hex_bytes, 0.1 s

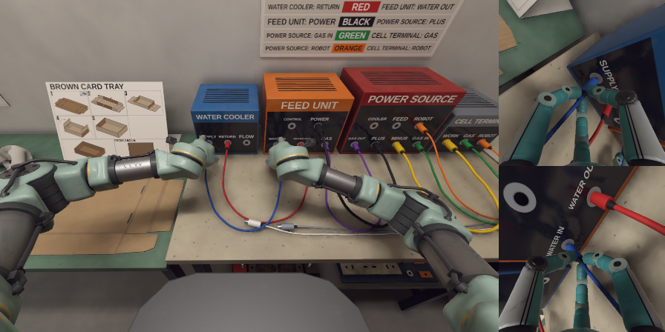R 101 480 541, 0 58 81, 1 81 -58, 11, tips 0 -19 146, 9 5 145, -10 6 145. L -147 470 539, -1 58 81, -1 -81 58, 9, tips 0 18 146, 8 -4 145, -9 -5 146. Base. Head 0 45. Camera 529, 0 71 71, 100 0 0

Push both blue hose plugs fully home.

800800800800800800FFF8008127F67F37F67F98197F97FD800800800800800800FFF8007EA7F07DC8147E78178137E7800800800800800
